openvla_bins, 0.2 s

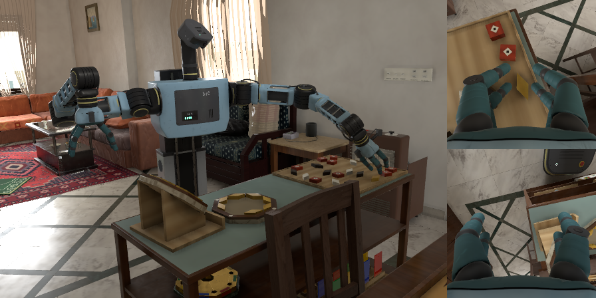R -412 -1 1251, 4 97 24, 89 -14 44, 112, tips 19 -66 131, 19 66 131, -19 66 131, -19 -66 131. L 609 69 1561, 60 71 37, 32 21 -92, 34, tips 19 25 131, 19 -25 131, -19 -25 131, -19 25 132. Base. Camera 1342, -4 -97 -24

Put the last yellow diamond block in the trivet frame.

128 128 128 128 128 128 255 128 128 128 128 128 128 128 128 128 128 128 128 128 128 128 128 128 128 77 128 128 128 128 128 128 128 128 128 128 128 128 128 128 128
